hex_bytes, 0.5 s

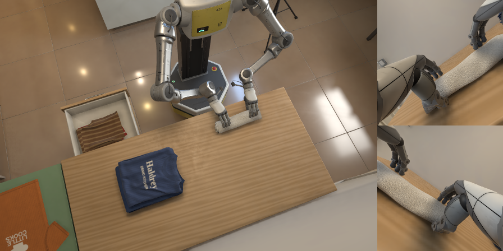R 228 1619 595, 28 81 -51, 36 -58 -73, 62, tips 12 12 134, 25 90 136, 6 91 135, -12 91 131. L 387 1619 657, 12 82 -57, -18 58 79, 64, tips 12 -10 134, 25 -90 135, 6 -91 136, -12 -91 131. Base. Camera 2459, 0 94 33, 100 0 0

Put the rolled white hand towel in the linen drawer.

7F67F68527817FE7F8A6781A89D8007FF75C8007FF7688018017668007FC80A85388A7F580A8C680D79E8068008858007FF874801801881800800800800
